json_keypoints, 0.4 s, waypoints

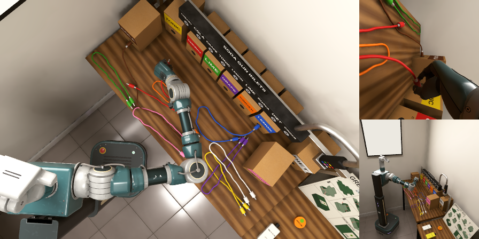R 574 -349 103, 69 -19 -70, 27 96 0, 4, tips 17 33 124, 16 60 126, 6 45 62, -10 43 56, -22 42 51. Base. Camera 218 -422 1338, 9 0 -100, 6 -100 1
{"arm": {"points": [491.8, -326.6, 187.4, 571.3, -360.9, 103.4, 577.7, -337.5, 103.5], "thumb": [16.8, 33.2, 124.1], "index": [16.1, 59.7, 125.7], "middle": [6.3, 45.0, 62.4], "ring": [-10.2, 43.2, 55.7], "little": [-21.9, 41.6, 50.6]}, "base": [0.0, 0.0, 0.000]}

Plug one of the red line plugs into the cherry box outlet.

{"arm": {"points": [519.3, -326.6, 188.0, 585.0, -382.4, 103.9, 596.1, -365.8, 103.9], "thumb": [17.6, 51.2, 118.1], "index": [18.3, 42.7, 119.7], "middle": [6.3, 45.1, 62.4], "ring": [-10.7, 42.8, 55.3], "little": [-21.5, 41.6, 50.6]}}
